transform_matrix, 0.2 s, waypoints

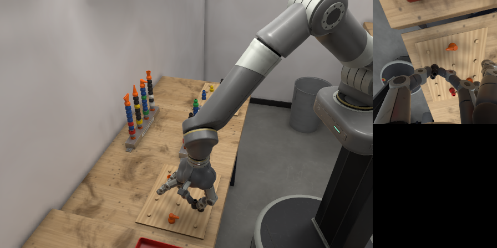R 625 165 81, 5 -3 -100, 79 -61 6, 11, tips 0 -19 176, 30 112 167, 0 16 177, -30 110 168. Base. Camera 708 776 840, -8 -80 -60, -99 12 -2
matrix: 0.615 0.787 0.047 0.625 0.789 -0.614 -0.029 0.165 0.006 0.055 -0.998 0.081; gripper: 0.011; thumb: 0.000 -0.019 0.176; index: 0.030 0.112 0.167; middle: 0.000 0.016 0.177; ring: -0.030 0.110 0.168
base: 0.000 0.000 0.000

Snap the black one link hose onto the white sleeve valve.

matrix: 0.598 0.800 0.037 0.619 0.801 -0.598 -0.030 0.128 -0.001 0.048 -0.999 0.114; gripper: 0.000; thumb: 0.000 -0.012 0.173; index: 0.030 0.104 0.172; middle: 0.000 0.006 0.174; ring: -0.030 0.102 0.173
